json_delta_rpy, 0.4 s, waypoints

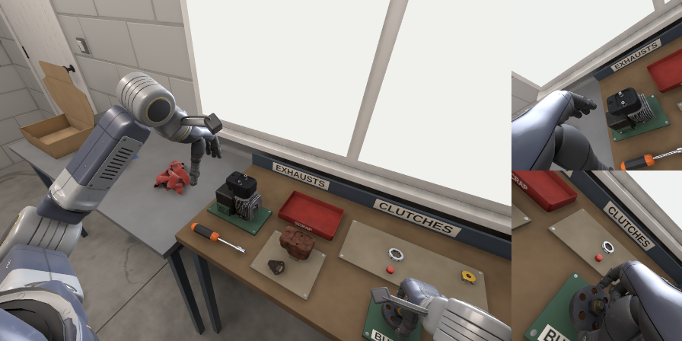R 436 -196 902, 0 0 -100, 99 -11 0, 43, tips 15 7 125, 15 86 125, 7 45 63, -10 42 56, -22 41 51. L 517 303 1126, 0 0 -100, -100 0 0, 96, tips 15 12 123, 21 -106 124, 4 -106 125, -13 -107 122, -28 -104 102. Base. Camera 115 30 1475, 75 27 -61, 34 -94 0

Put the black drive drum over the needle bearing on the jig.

{"right": {"position": {"x": 0.2, "y": -0.1, "z": -1.3}, "grip": 0.51, "thumb": {"thumb_x": 0.2, "thumb_y": -4.2, "thumb_z": 0.0}, "index": {"index_x": 0.1, "index_y": 4.6, "index_z": 0.0}, "middle": {"middle_x": 0.0, "middle_y": 0.0, "middle_z": -0.1}, "ring": {"ring_x": -0.3, "ring_y": -0.2, "ring_z": 0.2}, "little": {"little_x": 0.4, "little_y": 0.0, "little_z": -0.1}}, "left": {"position": {"x": -0.2, "y": 0.1, "z": 0.0}, "rotation": {"roll": 0.0, "pitch": -0.1, "yaw": 0.0}}}
